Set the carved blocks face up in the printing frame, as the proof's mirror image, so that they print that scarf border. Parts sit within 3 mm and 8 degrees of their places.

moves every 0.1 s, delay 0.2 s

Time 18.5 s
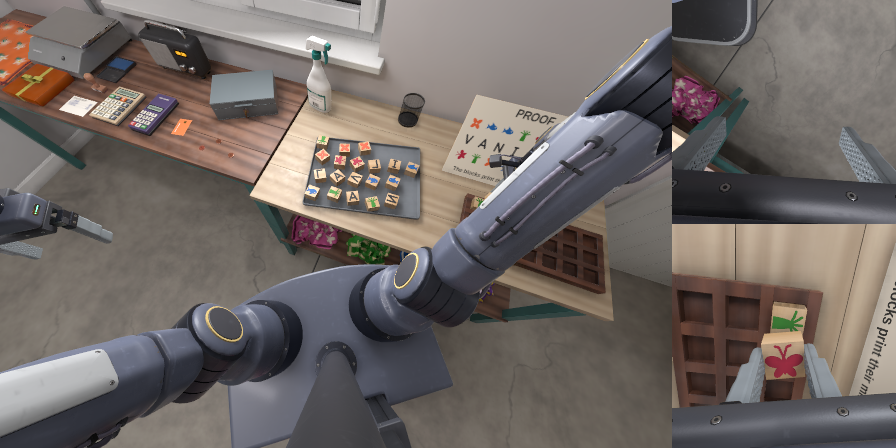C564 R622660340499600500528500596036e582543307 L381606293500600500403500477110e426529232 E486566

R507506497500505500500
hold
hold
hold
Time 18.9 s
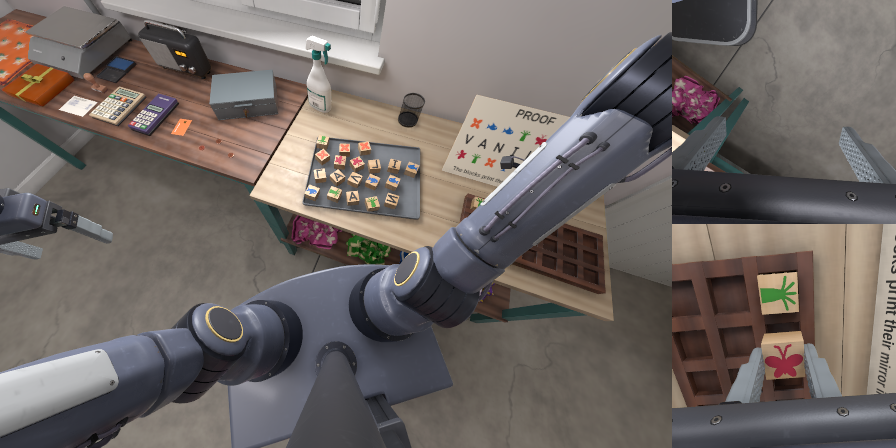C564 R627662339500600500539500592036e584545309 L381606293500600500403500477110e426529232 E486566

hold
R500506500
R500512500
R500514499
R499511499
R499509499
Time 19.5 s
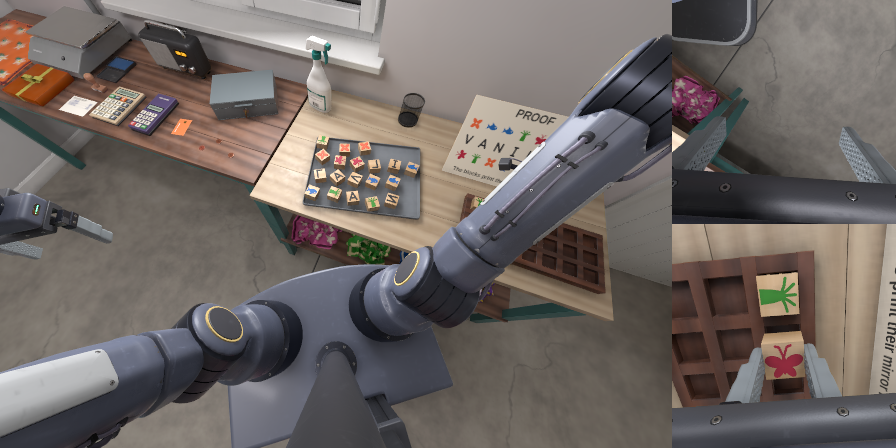C564 R627666339500600500538500592036e586547311 L381606293500600500403500477110e426529232 E486566

R500508499
R500507499
R500504500500500500510
R500501500500500500506
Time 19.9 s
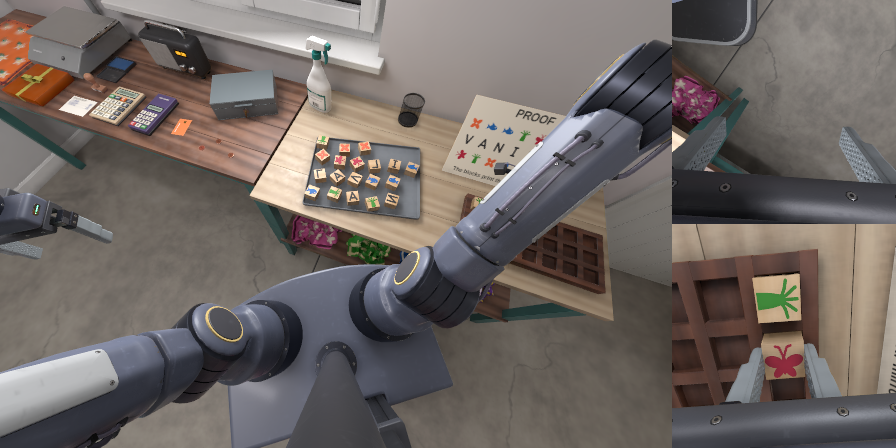C564 R627669339500600500538500592036e587549312 L381606293500600500403500477110e426529232 E486566

hold
hold
R499498499
R499489499
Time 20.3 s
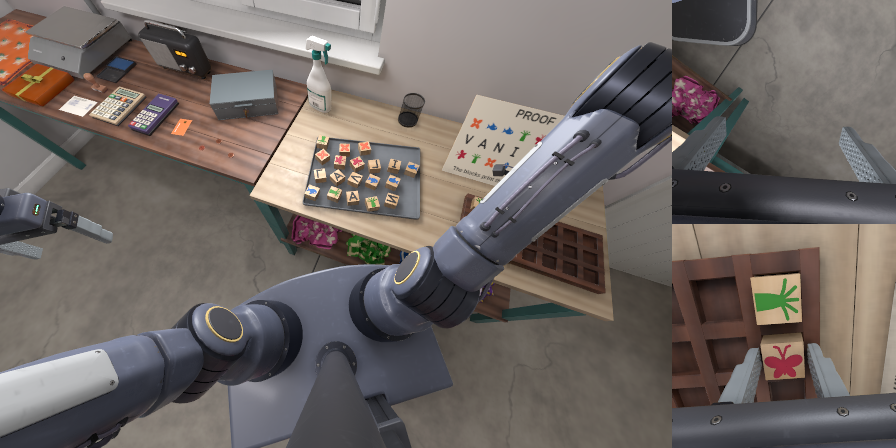C564 R627671339499600500538500592042e587550313 L381606293500600500403500477110e426529232 E486566

R499480500
R496476502
R489478503500499500507
R476484509500495500500
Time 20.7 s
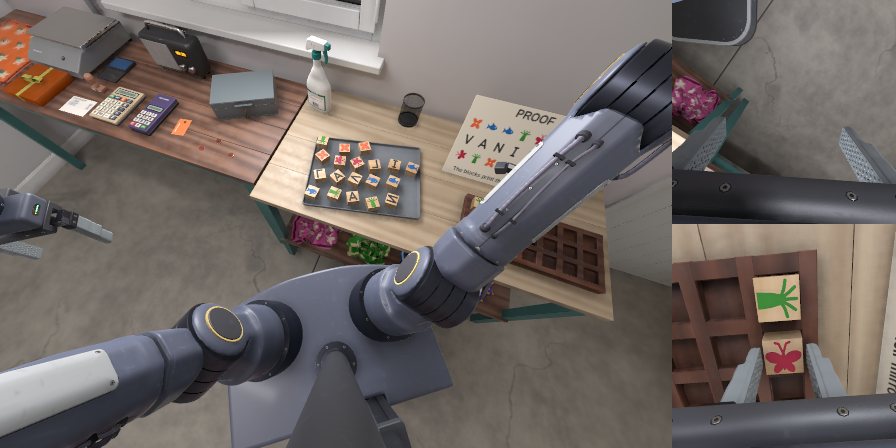C564 R627667339499600500538500592042e586548311 L381606293500600500403500477110e426529232 E486566

R464489515500491500500
R452496520500489500500e485491497
R445499522500487500500e485493500
R440500525500486500500
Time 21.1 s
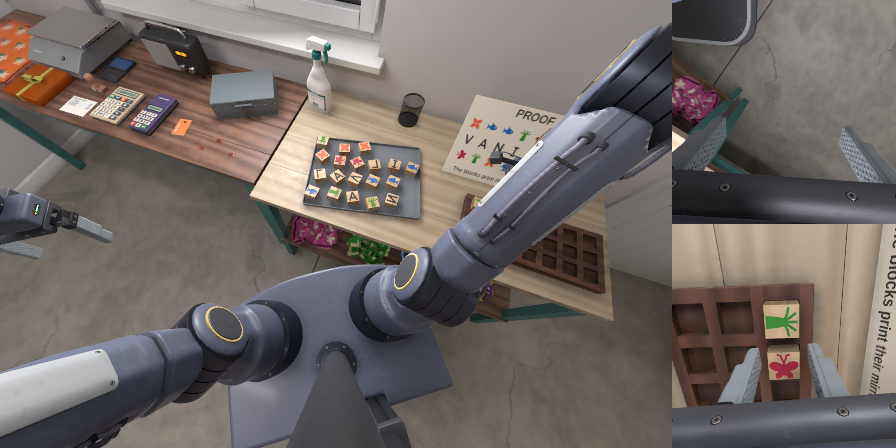C564 R618660343500600500532500595049e580543308 L381606293500600500403500477110e426529232 E486566

R439500526500486500500
R440501525500486500500
R439501525500486500500
R441500524501486500500
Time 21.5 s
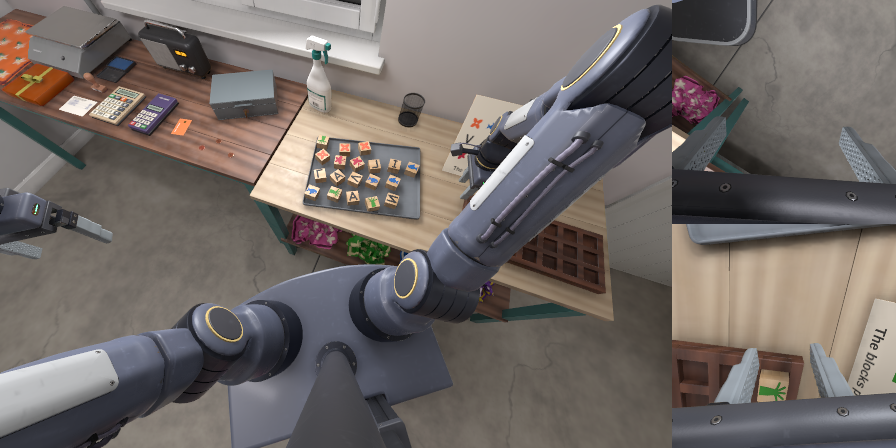C564 R592660355500600500512500599049e571540311 L381606293500600500403500477110e426529231 E486566

R440500524501486501500
R441501524500486501500
R441501525500486500500
R440500525500485500500
